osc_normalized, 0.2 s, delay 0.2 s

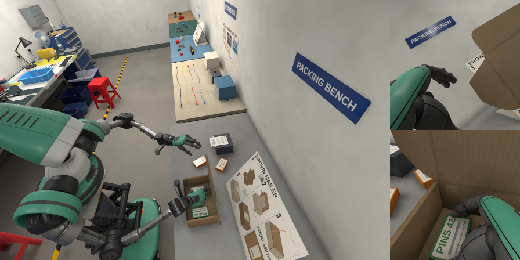R 603 -54 33, -2 63 -78, 100 3 0, 75, tips 15 3 125, 24 89 126, 6 97 126, -10 43 55, -22 42 51. L 620 118 176, 74 -35 -58, -52 25 -82, 93, tips 15 7 124, 23 -101 125, 6 -101 125, -10 -40 66, -21 -39 60. Base. Camera 636 -536 961, 1 72 -69, 99 -11 -11

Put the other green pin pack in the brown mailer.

[0.000, 0.000, 0.000, 0.000, 0.000, 0.000, -0.25, 0.000, 0.000, 0.000, 0.000, 0.000, 0.000, 0.000, 0.000, 0.000, 0.000, 0.000, 0.000, 0.000, 0.000, 0.000, 0.000, 0.000, 0.000, 0.000, 0.000, 0.000, -0.93, 0.000, 0.000, 0.000, 0.000, 0.000, 0.000, 0.000, 0.000, 0.000, 0.000, 0.000, 0.000, 0.000, 0.000, 0.000, 0.000, 0.000, 0.000]
